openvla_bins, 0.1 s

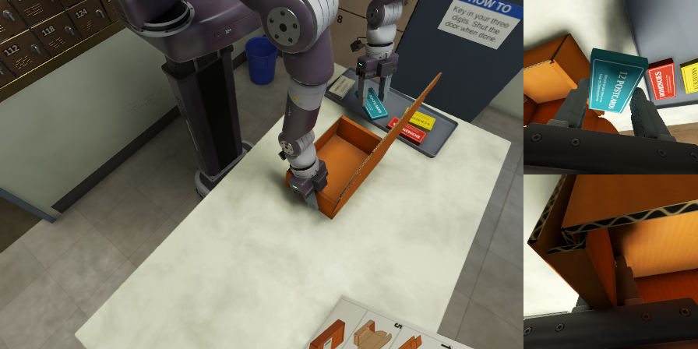R 149 74 761, 32 70 64, 67 -65 37, 17. L 325 -223 814, 12 78 62, 96 -25 13, 54. Base. Camera 1519, -1 -51 -86

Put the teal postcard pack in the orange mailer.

128 128 128 128 128 128 27 118 140 120 128 122 118 140 128 128 128
